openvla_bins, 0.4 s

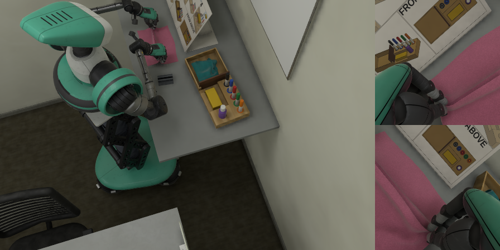R -152 -359 2039, 4 42 91, 85 -49 19, 0, tips 15 39 125, 21 53 126, 5 52 126, -13 47 122, -28 49 109. L -195 -544 2123, 3 41 91, -98 20 -6, 0, tips 16 -43 125, 22 -55 127, 2 -47 124, -13 -47 121, -28 -49 109. Base. Camera 1761, -4 -40 -92

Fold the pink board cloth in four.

128 124 119 128 128 128 0 128 128 128 128 128 128 128 128 128 128 128 128 128 128 128 128 124 120 128 128 128 0 128 128 128 128 128 128 128 128 128 128 128 128 128 128 128 128 128 128
